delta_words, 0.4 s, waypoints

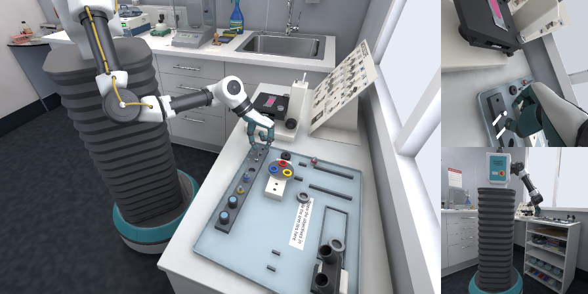R 125 503 594, 2 94 -34, 100 0 7, 13, tips 15 27 124, 16 66 125, 6 44 74, -10 40 66, -21 39 60. Base. Camera 1382, -2 65 76, 100 3 0

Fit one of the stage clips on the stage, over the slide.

R left 1 ccw 11 close 1t500500499i500500500m499500500r500500500l500500500 B500500500
